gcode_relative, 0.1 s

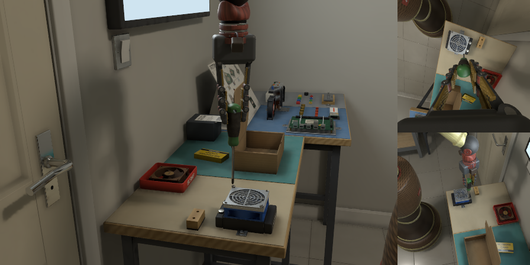R 562 -53 256, 1 0 -100, 79 61 1, 31. Camera 104 754 506, 54 -78 -30, -83 -56 -3

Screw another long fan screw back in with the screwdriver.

G91 G1 X-0.1 Y0.9 Z-0.1 A-0.4 B0.2 C11.5 S18.8
